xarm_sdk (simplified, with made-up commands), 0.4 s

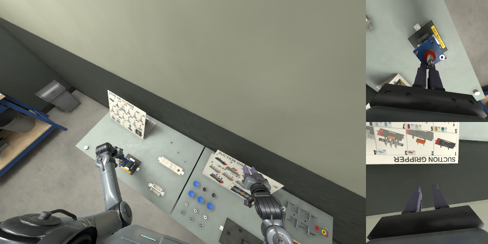R 363 -300 394, 71 0 -71, 0 100 -1, 30. L 261 493 163, 0 0 -100, -50 87 0, 11. Base. Head 15 64. Camera 220 16 1072, 42 11 -90, 26 -97 0
right.set_servo_cartesian([363.2, -299.9, 394.0, -179.6, 44.9, -179.5])
right.set_gripper_position(269)
left.set_servo_cartesian([261.3, 492.7, 163.3, -179.8, -0.1, -149.9])
left.set_gripper_position(98)
base.move(0.0, 0.0, 0.0)
head.move(15.0, 64.0)

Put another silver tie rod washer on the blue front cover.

right.set_servo_cartesian([363.3, -299.8, 394.0, -179.6, 44.9, -179.5])
left.set_servo_cartesian([261.2, 492.7, 162.8, -179.9, 0.0, -149.9])
left.set_gripper_position(233)
base.move(0.1, 0.1, 0.0)
head.move(15.1, 64.0)
